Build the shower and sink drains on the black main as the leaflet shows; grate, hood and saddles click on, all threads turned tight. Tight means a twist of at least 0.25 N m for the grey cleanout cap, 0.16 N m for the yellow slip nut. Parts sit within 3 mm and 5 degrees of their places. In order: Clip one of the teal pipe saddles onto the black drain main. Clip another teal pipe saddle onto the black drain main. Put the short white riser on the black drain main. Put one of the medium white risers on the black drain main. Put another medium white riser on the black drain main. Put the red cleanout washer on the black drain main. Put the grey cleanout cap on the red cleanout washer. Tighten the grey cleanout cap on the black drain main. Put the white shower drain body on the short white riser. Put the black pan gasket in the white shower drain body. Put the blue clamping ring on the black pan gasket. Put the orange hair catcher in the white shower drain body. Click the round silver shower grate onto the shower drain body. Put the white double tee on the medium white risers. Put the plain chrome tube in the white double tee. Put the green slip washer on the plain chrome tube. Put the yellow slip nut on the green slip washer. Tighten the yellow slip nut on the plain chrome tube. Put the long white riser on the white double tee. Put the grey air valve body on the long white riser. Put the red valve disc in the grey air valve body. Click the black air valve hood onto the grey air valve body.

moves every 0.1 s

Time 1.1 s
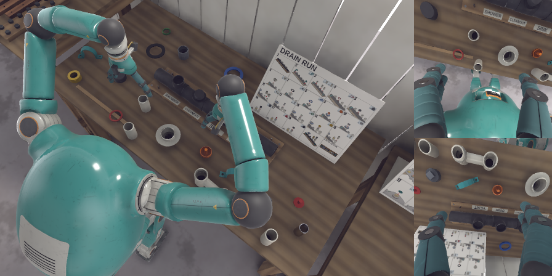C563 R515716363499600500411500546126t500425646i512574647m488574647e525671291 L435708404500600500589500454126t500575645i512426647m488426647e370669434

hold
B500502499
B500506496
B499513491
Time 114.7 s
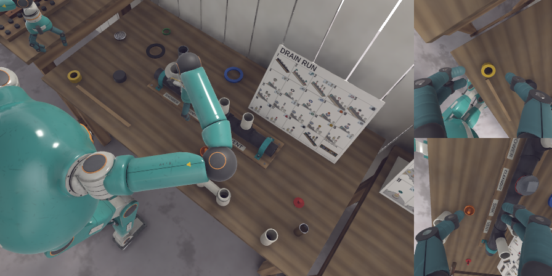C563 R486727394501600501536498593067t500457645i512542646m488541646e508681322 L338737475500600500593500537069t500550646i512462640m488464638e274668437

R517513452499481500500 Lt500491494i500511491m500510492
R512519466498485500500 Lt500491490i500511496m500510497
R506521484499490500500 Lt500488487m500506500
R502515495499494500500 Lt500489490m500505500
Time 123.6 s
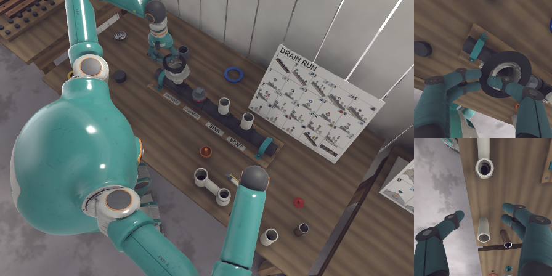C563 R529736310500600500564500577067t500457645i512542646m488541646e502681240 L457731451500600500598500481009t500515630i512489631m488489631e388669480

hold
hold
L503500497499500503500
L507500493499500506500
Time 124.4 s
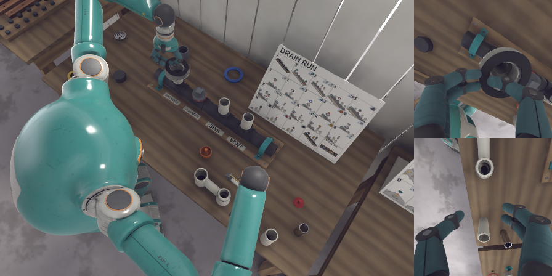C563 R529736310500600500564500577067t500457645i512542646m488541646e502681240 L460732448492600499598508481009t500515630i512489631m488489631e398672483

L499506500
L499505500
hold
L499501500
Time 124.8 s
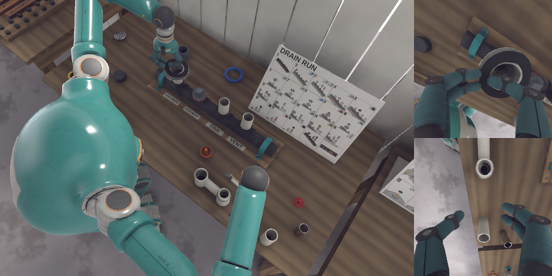C563 R529736310500600500564500577067t500457645i512542646m488541646e502681240 L459734448492600499598508481009t500515630i512489631m488489631e398672483

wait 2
Lt500497498i500502499m500502499
Lt500499500i500501500m500501500
Lt500501500i500499500m500499500
Lt500502500i500498500m500498500
Lt500504500i500496500m500496500
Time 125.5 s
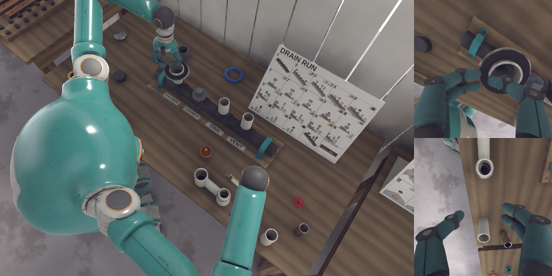C563 R529736310500600500564500577067t500457645i512542646m488541646e502681240 L459734448492600499598508481011t500517630i512488631m488488631e398672483

Lt500507500i500491500m500491500
Lt500505500i500491500m500491500
hold
Li500497500m500497500
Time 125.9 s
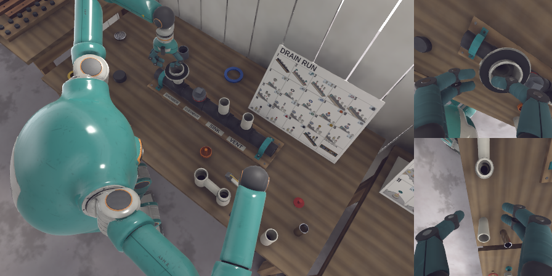C563 R529736310500600500564500577067t500457645i512542646m488541646e502681240 L459734448492600499598508481026t500522630i512479631m488479631e398672483

hold
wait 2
L500498500
L500491500500500499500
L500484500500500498500
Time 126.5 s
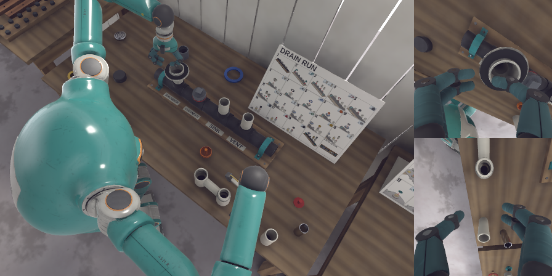C563 R529736310500600500564500577067t500457645i512542646m488541646e502681240 L459732448493600499598507481026t500522630i512479631m488479631e397672483

L499483500501500495500
L499486500501500493500
L499492500
hold
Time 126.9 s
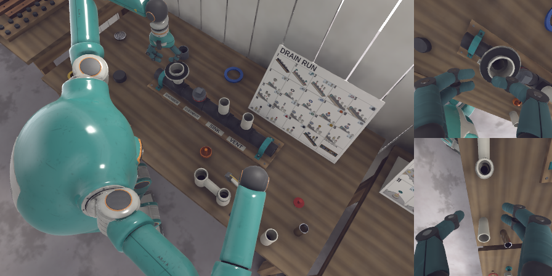C563 R529736310500600500564500577067t500457645i512542646m488541646e502681240 L459727448500600500598500481026t500522630i512479631m488479631e392670481

hold
hold
L502491503t500503500i500497500m500497500
L506484508t500511500i500488501m500488501
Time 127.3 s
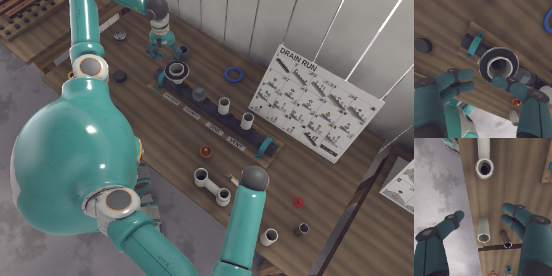C563 R529736310500600500564500577067t500457645i512542646m488541646e502681240 L460724449500600500598500481030t500524630i512477631m488477631e393670481

L516494520t500514506i500480512m500480512
L526509533t500520514i500477515m500477515
L531519540t500525514i500478511m500478511
L532524540t500523509i500481505m500481505
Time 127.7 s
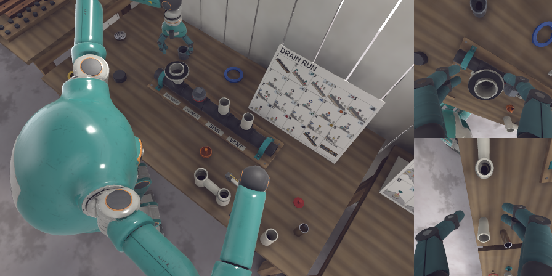C563 R529736310500600500564500577067t500457645i512542646m488541646e502681240 L471728463499600500598501481084t500551644i512450646m488450646e398672483

L535526536500500499500t500514503e525510504
L539527531t500507500e532511503
L544528523t500502499
L547529515
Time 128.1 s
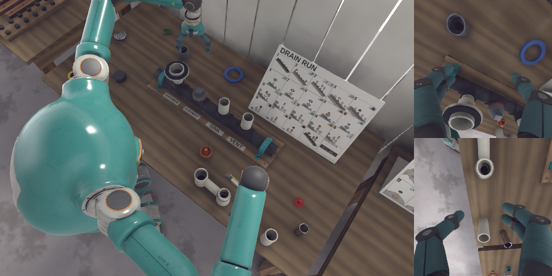C563 R529736310500600500564500577067t500457645i512542646m488541646e502681240 L488740475499600499598500481103t500561646i512441647m488441647e412678484

L549528508
L550528503
L550528498
L551527494
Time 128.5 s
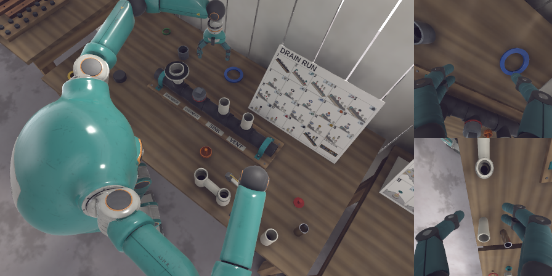C563 R529736310500600500564500577067t500457645i512542646m488541646e502681240 L510752476500600499598500481103t500561645i512441647m488441647e433687481

L550526491
L547523490
L538518490
L527513492
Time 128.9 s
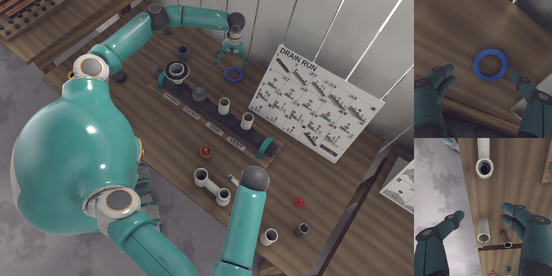C563 R529736310500600500564500577067t500457645i512542646m488541646e502681240 L528761472500600500598500481103t500561645i512441647m488441647e452695471

L514507496
hold
L500499500500499500500
hold
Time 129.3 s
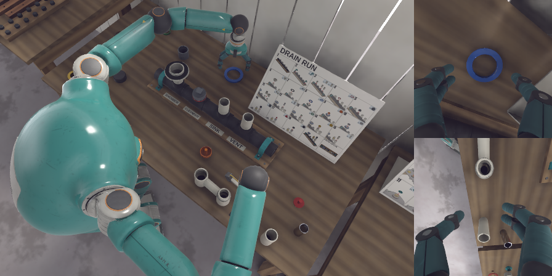C563 R529736310500600500564500577067t500457645i512542646m488541646e502681240 L530762472500600500598500481103t500561645i512441647m488441647e456696469

hold
L502509500t500498500
L503517500i500501500m500501500
L503523499
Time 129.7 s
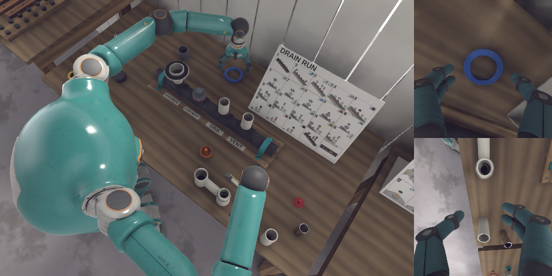C563 R529736310500600500564500577067t500457645i512542646m488541646e502681240 L531767471500600500598500481101t500559645i512441647m488441647e457698468

L502522499
L501519499
L500513500
hold
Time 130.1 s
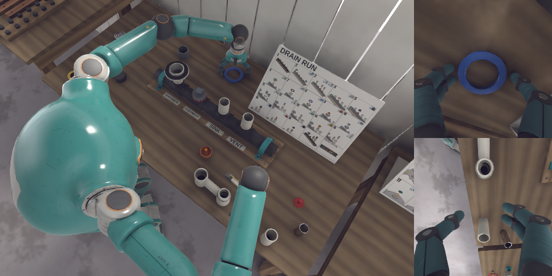C563 R529736310500600500564500577067t500457645i512542646m488541646e502681240 L531773471500600500598500481101t500559645i512441647m488441647e458702467

L500502500
hold
Li500501500m500501500
Lt500497500i500504500m500504500
Lt500489500i500512500m500512500
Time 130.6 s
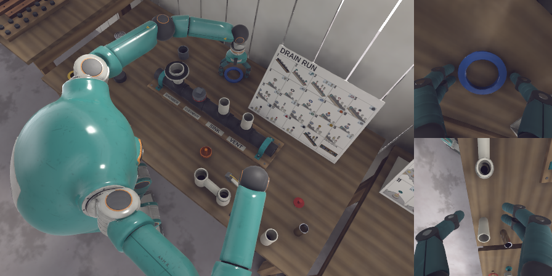C563 R529736310500600500564500577067t500457645i512542646m488541646e502681240 L531774471499600500598501481098t500558645i512442646m488443646e458702466

L500501500t500489500i500513500m500512500
L500501500t500491500i500513499m500513499
Lt500494500i500506500m500505500
Lt500504501i500501501m500501501
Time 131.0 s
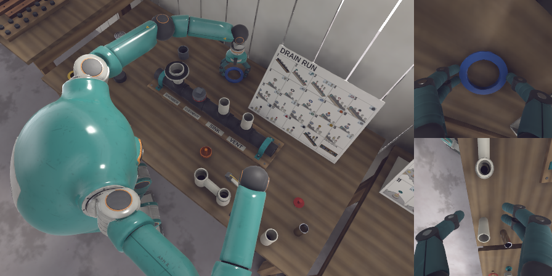C563 R529736310500600500564500577067t500457645i512542646m488541646e502681240 L531773471500600500598500481082t500551645i512452646m488452646e458702467

Lt500500501i500503501m500503501
Lt500494501i500507501m500506501
Li500508500m500508500
L500499500t500490500i500512500m500511500
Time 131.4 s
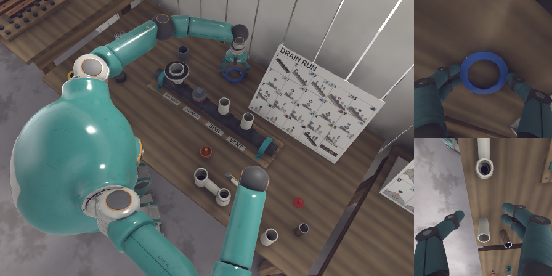C563 R529736310500600500564500577067t500457645i512542646m488541646e502681240 L531773471499600500598501481081t500551646i512453646m488453647e458702467

L500489500
L500474500t500490499
L500456500t500489499
L500444499i500509499e499469502
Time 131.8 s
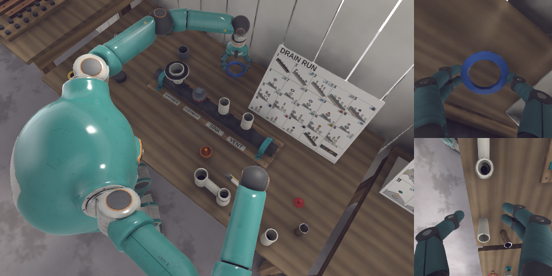C563 R529736310500600500564500577067t500457645i512542646m488541646e502681240 L531760471500600500598500481080t500552645i512455647m488455647e457697468

L500439500t500488500e498467500
L498438499e496472500
L488443496e489475505
L476447491
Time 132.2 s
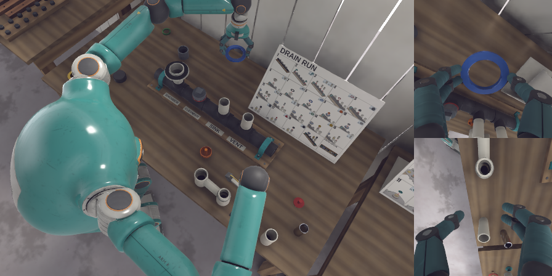C563 R529736310500600500564500577067t500457645i512542646m488541646e502681240 L529737470500600500598500481080t500552645i512455646m488455647e455684469

L461462486
L450483481
L444494480
L441499479
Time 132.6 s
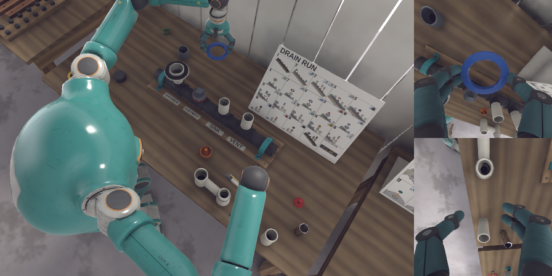C563 R529736310500600500564500577067t500457645i512542646m488541646e502681240 L506726462501600500598500481080t500552645i512455646m488455647e437678478

L441502478
L442502478
L442502478
L445501479
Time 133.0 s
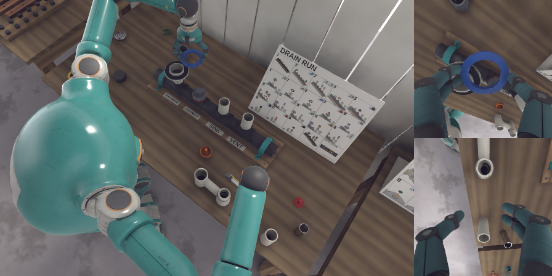C563 R529736310500600500564500577067t500457645i512542646m488541646e502681240 L480727453500600500598500482080t500552645i512455646m488455647e415675483

L455501483
L469501488
L484501493
L495501498
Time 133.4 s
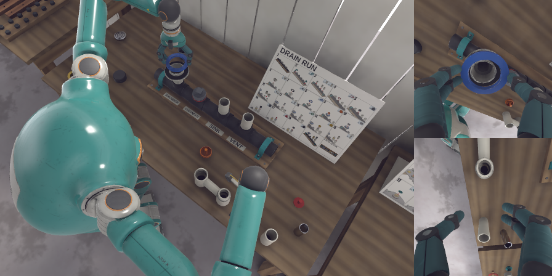C563 R529736310500600500564500577067t500457645i512542646m488541646e502681240 L469727448500600500598500482080t500552645i512455646m488455647e403672483

hold
hold
L499505497
L498509494499500501500
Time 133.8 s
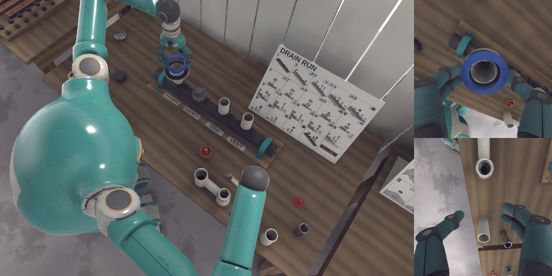C563 R529736310500600500564500577067t500457645i512542646m488541646e502681240 L468728447499600499598500482080t500552645i512455646m488455647e403672483

L499510495
L500510498499500500500
L500509500
L500509500
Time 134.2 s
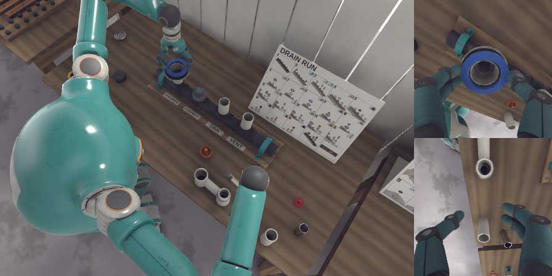C563 R529736310500600500564500577067t500457645i512542646m488541646e502681240 L468732447499600498598500481080t500552645i512455646m488455647e403673483

L500509500
L500509500
L500506500
hold
hold
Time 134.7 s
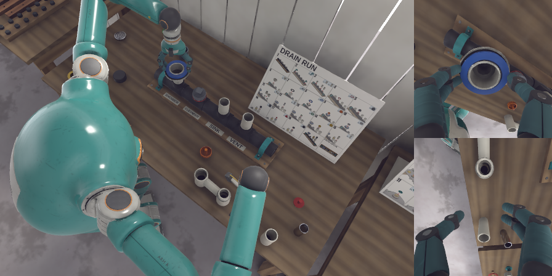C563 R529736310500600500564500577067t500457645i512542646m488541646e502681240 L468735446499600498598500481080t500552645i512455646m488455647e403674484

L500501500t500491500i500506500m500506499
Lt500497500i500502500m500502500
L500500500t500501500i500499500m500499500
L499499500t500502500i500498500m500498500
L500492500t500503500i500497500m500497500
L500485500t500504500i500496500m500496500
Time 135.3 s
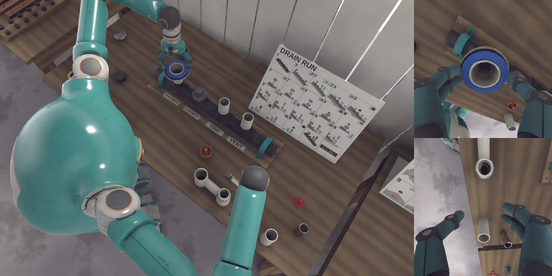C563 R529736310500600500564500577067t500457645i512542646m488541646e502681240 L468734446499600498598501481085t500555645i512453646m488453647e403673484

L500482500t500505500i500491500m500492500
L499484500t500502500m500493500
L500490500m500495500
Lt500499500i500498500
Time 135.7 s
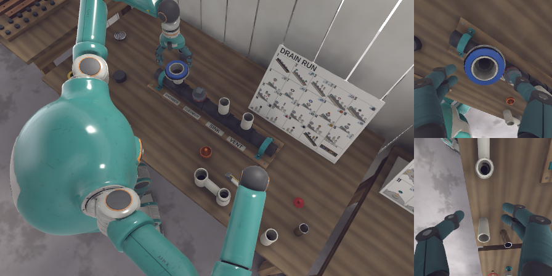C563 R529736310500600500564500577067t500457645i512542646m488541646e502681240 L468727446499600498598500482096t500558645i512444646m488445647e403672483

hold
hold
Lt500488500i500508500m500495500
L500500500t500468500i500528500
Lt500466500i500527501m500496500
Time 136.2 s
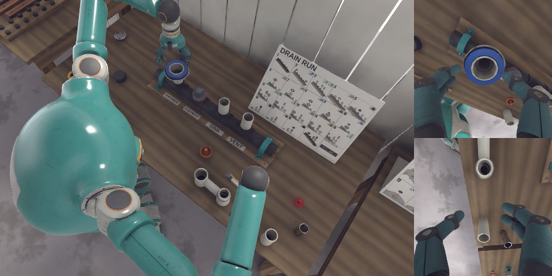C563 R529736310500600500564500577067t500457645i512542646m488541646e502681240 L468727446499600498598500481070t500537646i512460647m488441647e403672483

Li500524501
Li500516500
hold
Li500505499
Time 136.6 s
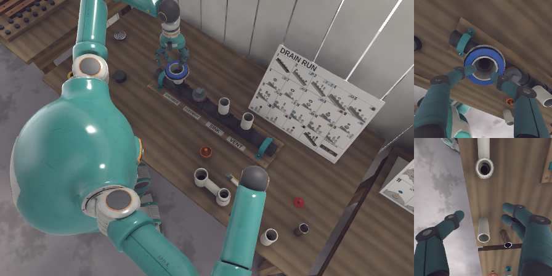C563 R529736310500600500564500577067t500457645i512542646m488541646e502681240 L468727446499600498598500481045t500521646i512479647m488440647e403672483

hold
hold
L500491497
L501483491
L502492475e518497499
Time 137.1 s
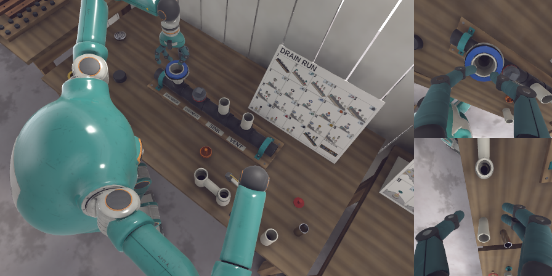C563 R529736310500600500564500577067t500457645i512542646m488541646e502681240 L468725446499600498598500482044t500521645i512481647m488440647e405672483

L504506459e530499499
L505516451501500500500
L506521450
L508523450
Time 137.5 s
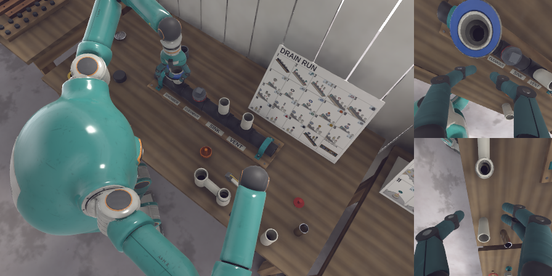C563 R529736310500600500564500577067t500457645i512542646m488541646e502681240 L470729425499600499598501481044t500521645i512481647m488440647e422674482

L512523451
L516523453e557511480
L519523454500500500500e557512474
L523522455e555513469
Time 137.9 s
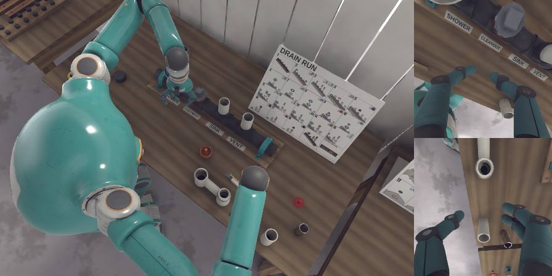C563 R529736310500600500564500577067t500457645i512542646m488541646e502681240 L475738407499600499598501481044t500521645i512481647m488440647e447679473

L525523455500500499500
L527523457
L528522458
L528522461
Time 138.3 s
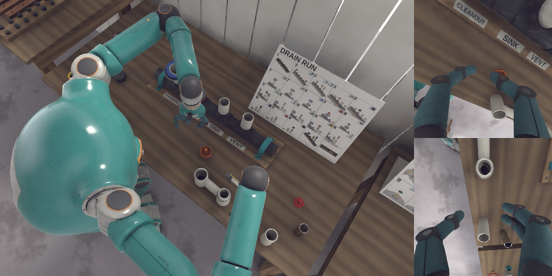C563 R529736310500600500564500577067t500457645i512542646m488541646e502681240 L488749386499600500598500481044t500521645i512481647m488440647e467686457

L528520463
L523516471
L516511480
L508506490
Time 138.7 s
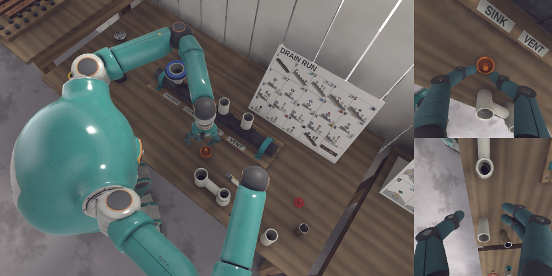C563 R529736310500600500564500577067t500457645i512542646m488541646e502681240 L498756373500600500598500481044t500521645i512481647m488440647e477692444

L502502497500500500500
hold
hold
hold
hold
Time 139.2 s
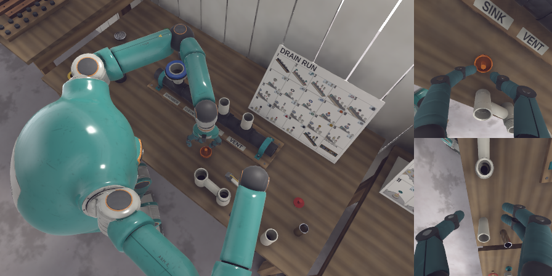C563 R529736310500600500564500577067t500457645i512542646m488541646e502681240 L498757372500600500598500481044t500521645i512481647m488440647e477692443

L500511498
L500522496
L500527496e502512495
L500523499
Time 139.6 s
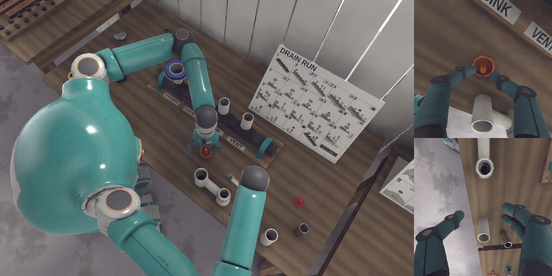C563 R529736310500600500564500577067t500457645i512542646m488541646e502681240 L498765371500600500598500481044t500521645i512481647m488440647e478696442

L500514500
hold
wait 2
Lt500498501i500502501
hold
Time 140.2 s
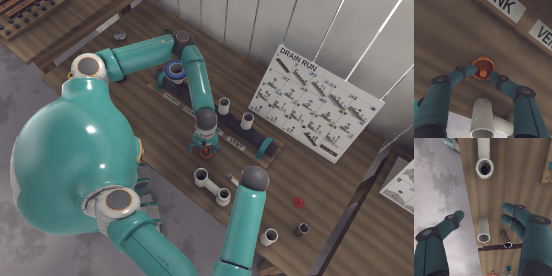C563 R529736310500600500564500577067t500457645i512542646m488541646e502681240 L498768371500600500598500481042t500520646i512481647m488440647e478698442

Lt500497501
Lt500496500i500502501
Lt500495500i500502501
Lt500495499i500503500
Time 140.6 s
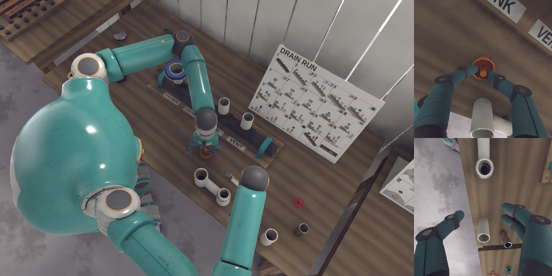C563 R529736310500600500564500577067t500457645i512542646m488541646e502681240 L498768371500600500598500481037t500515646i512483648m488440647e478698442

Li500504499
Li500504499
Li500504500
Li500503500
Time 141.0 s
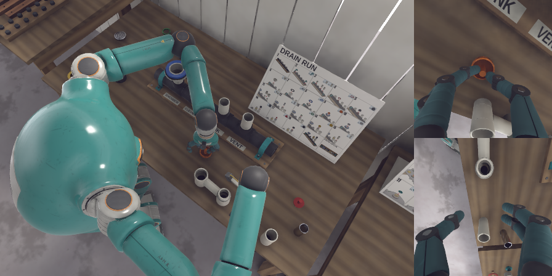C563 R529736310500600500564500577067t500457645i512542646m488541646e502681240 L498768371500600500598500481032t500513646i512487648m488440647e478698442

Li500504499
Lt500499500i500505499
L500499500i500505498
L500489500t500498500i500505498
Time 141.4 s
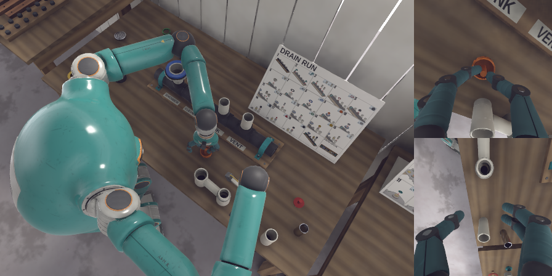C563 R529736310500600500564500577067t500457645i512542646m488541646e502681240 L498767371499600500598500481032t500514646i512490647m488440647e478698442

L499477501t500497499i500505498
L495466509i500505498
L490459520t500496498
L484461532t500496498
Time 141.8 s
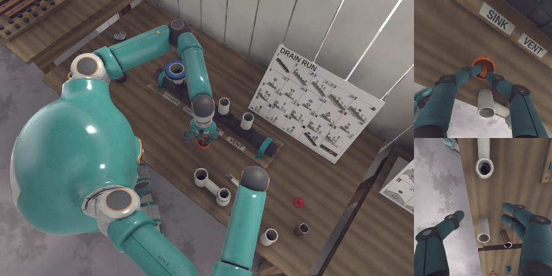C563 R529736310500600500564500577067t500457645i512542646m488541646e502681240 L495752377500600499598500481030t500513646i512490647m488440647e475690447

L480468540
L479471544
L479471545e462479537
L478471545e457479535
